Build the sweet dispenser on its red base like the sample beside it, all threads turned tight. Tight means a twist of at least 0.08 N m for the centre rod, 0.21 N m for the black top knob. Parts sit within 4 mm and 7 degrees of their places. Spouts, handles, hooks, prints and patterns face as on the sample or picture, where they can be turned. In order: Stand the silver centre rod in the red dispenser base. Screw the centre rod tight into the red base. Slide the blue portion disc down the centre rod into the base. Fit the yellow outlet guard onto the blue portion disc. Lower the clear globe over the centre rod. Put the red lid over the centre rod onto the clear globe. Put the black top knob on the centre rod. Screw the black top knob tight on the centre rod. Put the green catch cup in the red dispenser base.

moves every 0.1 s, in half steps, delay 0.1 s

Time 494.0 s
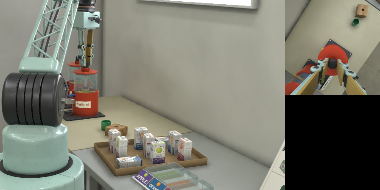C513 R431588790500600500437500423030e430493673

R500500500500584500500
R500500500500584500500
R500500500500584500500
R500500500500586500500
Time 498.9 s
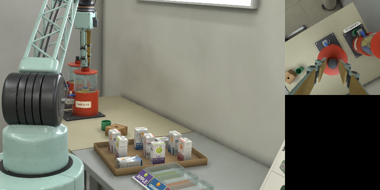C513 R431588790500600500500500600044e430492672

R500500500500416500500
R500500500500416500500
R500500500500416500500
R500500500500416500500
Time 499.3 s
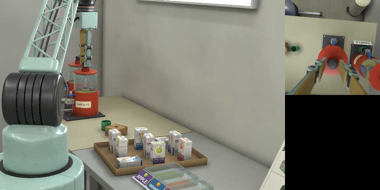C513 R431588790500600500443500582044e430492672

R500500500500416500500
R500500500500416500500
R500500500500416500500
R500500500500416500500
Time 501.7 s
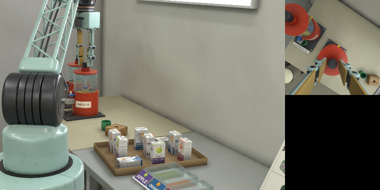C513 R431589790500600500586500449044e430492673

hold
hold
R500500500500500500460
R500500500500500500460
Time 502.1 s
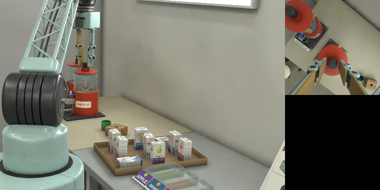C513 R431589790500600500586500450044e430492673

R500500500500500500460
R500500500500500500469
hold
hold
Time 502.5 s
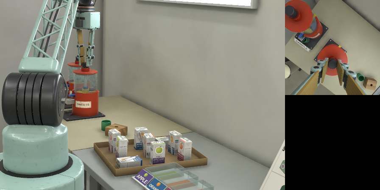C513 R431589790500600500587500450030e430492673

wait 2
R500500500500516500500
R500500500500548500500
R500500500500574500500
R500500500500582500500
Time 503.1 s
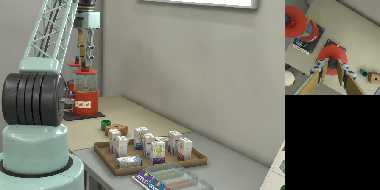C513 R431589790500600500568500427030e430492673

R500500500500584500500
R500500500500584500500
R500500500500584500500
R500500500500584500500
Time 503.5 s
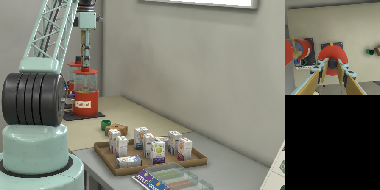C513 R431589790500600500515500401030e430492673

R501500499500584500500
R501500499500584500500
R501500499500584500500
R500500500500584500500
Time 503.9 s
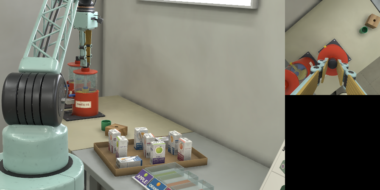C513 R431589790500600500456500410030e430492672

R500500500500584500500
R501500499500584500500
R501500499500584500500
R501500499500584500500
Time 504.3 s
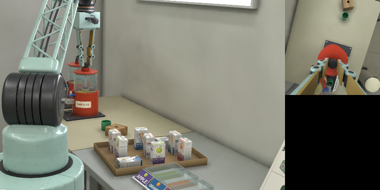C513 R431589790500600500412500452030e430492673

R500500497500584500500
R500500497500584500500
R499500499500584500500
R501500499500584500500
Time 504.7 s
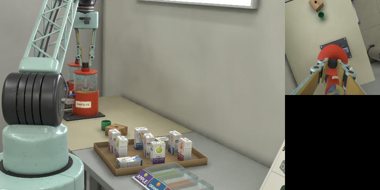C513 R431589790500600500401500510030e430492672

R500500497500586500500
R500500497500584500500
R499500499500584500500
R499500499499584501500
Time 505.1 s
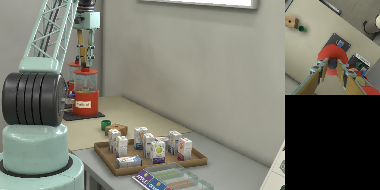C513 R431589790500600500424500565030e430492672

R499500499500584500500
R499500499500584500500
R499500499500584500500
R500500500499584501500
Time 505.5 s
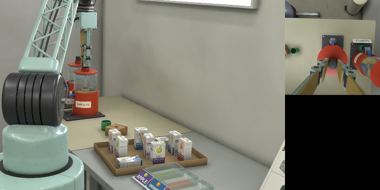C513 R431589790500600500475500597030e430492673

R499500499500584500500
R499500499500584500500
R499500499500584500500
R500500500499584501500
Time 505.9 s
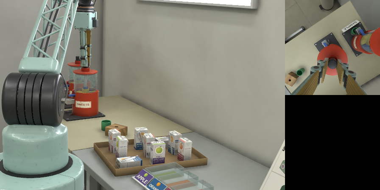C513 R431589790500600500535500594030e430492673

R500500500500584500500
R500500500500584500500
R499500499500584500500
R500500500500586500500
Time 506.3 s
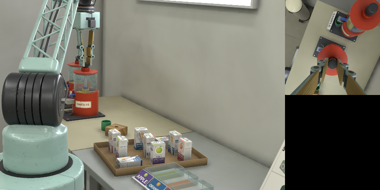C513 R431589790500600500582500557030e430493673

R500500500500580500500
R500500500500550500500
R500500500500518500500
hold
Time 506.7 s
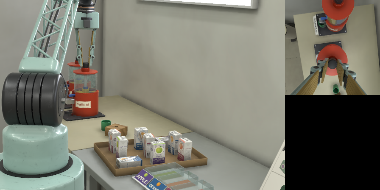C513 R431589790500600500597500523030e430493673

R500500500500500500500
R500500500500500500514
hold
hold
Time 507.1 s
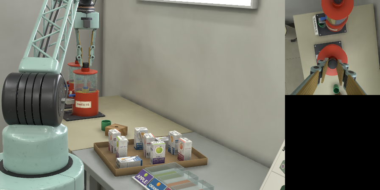C513 R431589790500600499597500523031e430493673

hold
hold
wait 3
R500500500500496500500
R500500500500468500500
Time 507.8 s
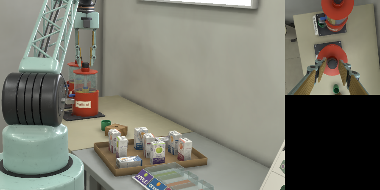C513 R431589790500600499597500523044e430493673

R500500500500436500500
R500500500500418500500
R500500500500414500500
R500500500500416500500
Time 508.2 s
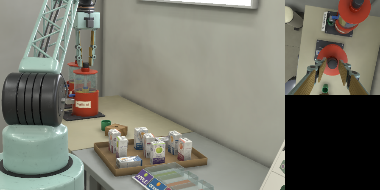C513 R431589790500600500577500563044e430493673

R500500500500416500500
R500500500500416500500
R500500500500416500500
R500500500500416500500
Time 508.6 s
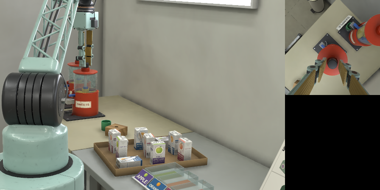C513 R431589790500600500527500596044e430492673

R500500500500416500500
R500500500499416501500
R500500500499416501500
R500500500500416500500
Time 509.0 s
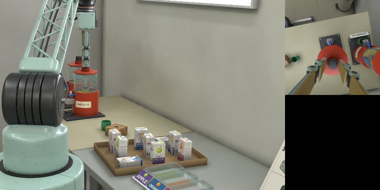C513 R431589790500600500467500595044e430493673

R499500499500416500500
R499500499500416500500
R500502500500416500500
R500500500500416500500
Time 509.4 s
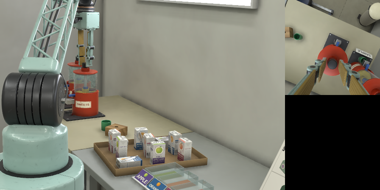C513 R431589790500600500419500559044e430492673

R500498500500416500500
R500500500500416500500
R500500500500416500500
R500500500500416500500
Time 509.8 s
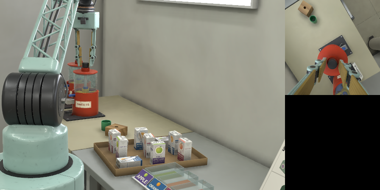C513 R431589790500600500400500502044e430492673

R500500500500416500500
R500500500500416500500
R500500500500418500500
R500500500500416500500
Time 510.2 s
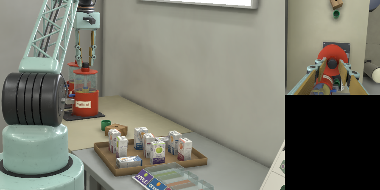C513 R431589790500600500417500445044e430492673

R500500500500416500500
R500500500500416500500
R500500500500416500500
R500500500500416500500
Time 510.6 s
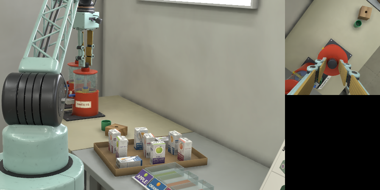C513 R431589790500600500463500407044e430492673

R500500500500416500500
R500500500500416500500
R500500500500416500500
R500500500500418500500
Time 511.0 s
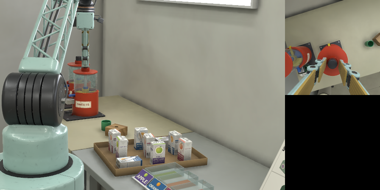C513 R431589790500600500523500403044e430492673

R500500500500416500500
R500500500500416500500
R501500499500416500500
R500500500500438500500
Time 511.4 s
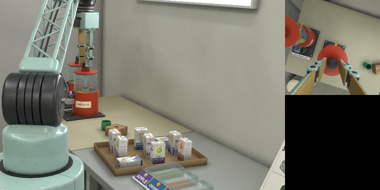C513 R431589790500600500574500433044e430492673

R500500500500470500500
hold
hold
R500500500500500500460
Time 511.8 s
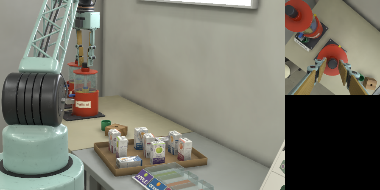C513 R431589790500600500586500450044e430492673

R500500500500500500460
R500500500500500500460
R500500500500500500460
hold
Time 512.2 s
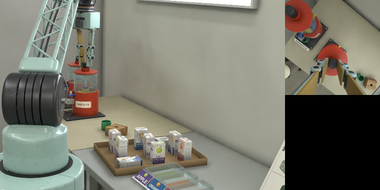C513 R431589790500600500587500450030e430492673

hold
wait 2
R500500500500508500500
R500500500500538500500
R500500500500568500500
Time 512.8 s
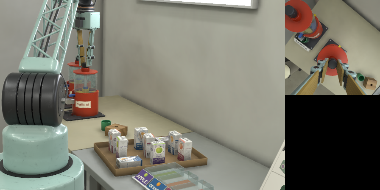C513 R431589790500600500584500446030e430492673

R500500500500582500500
R500500500500584500500
R500500500500584500500
R500500500500584500500
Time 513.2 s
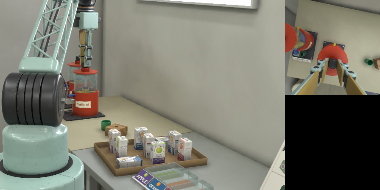C513 R431589790500600500540500409030e430492673

R501500499500584500500
R501500499500584500500
R501500499500584500500
R501500499500584500500
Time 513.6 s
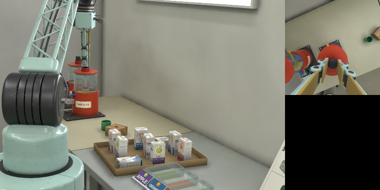C513 R431589790500600500481500402030e430492673

R501500499500584500500
R501500499500584500500
R501500499500584500500
R501500499500584500500
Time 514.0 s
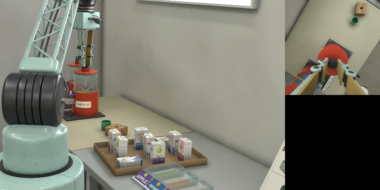C513 R431589790500600500429500430030e430492673

R500500497500584500500
R500500497499586499500
R500500497499584499500
R500500497500584500500
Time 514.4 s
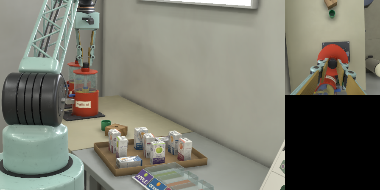C513 R431589790500600500401500483030e430492673

R500500497500584500500
R500500497499584499500
R500500497499584499500
R500500497500584500500
